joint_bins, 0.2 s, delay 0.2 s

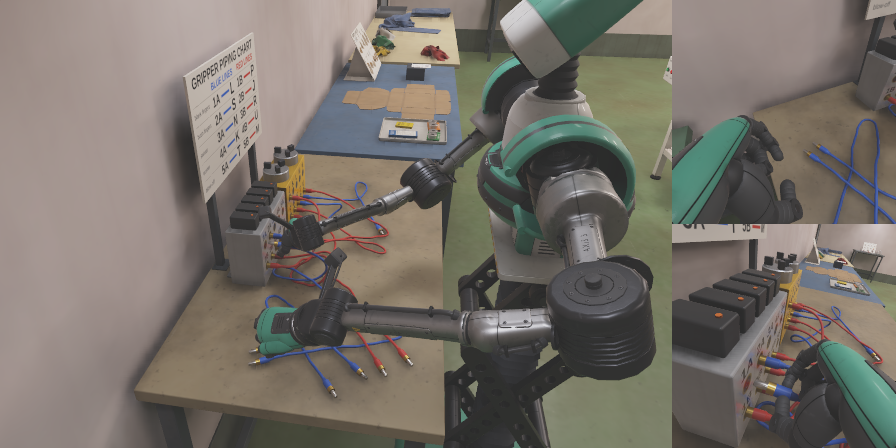R joints 43 -11 -50 55 -27 -107 138, 554 -46 102, 49 -16 -86, -5 -99 16, 1, tips 19 35 105, 19 57 107, 7 45 63, -10 43 56, -22 42 51. L joints 70 92 -91 111 107 -27 11, 433 322 180, -1 -50 -87, -100 3 -1, 13, tips 18 -27 106, 17 -67 108, 6 -43 74, -10 -40 66, -22 -39 59. Torso joints 390. Base. Camera 232 952 818, 16 -84 -53, -98 -18 0

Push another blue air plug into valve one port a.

128 128 128 128 128 128 128 0 128 128 128 128 128 128 128 128 128 128 128 128 128 128 128 128 128 128 128 128 128 128 36 128 128 128 128 128 128 128 128 128 128 128 128 128 128 128 128 128 128 128
